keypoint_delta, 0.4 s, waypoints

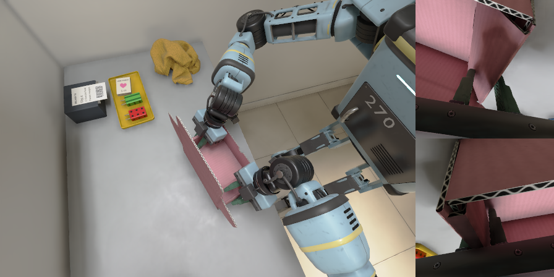R -5 624 266, -38 89 -25, 56 0 -83, 14. L 102 582 86, -49 87 -12, 52 18 -83, 33. Base. Camera 646, 5 91 42, 100 -5 0

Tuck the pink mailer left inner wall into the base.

R502509500501498493496498501 L487522517523493466529516457 B500500500
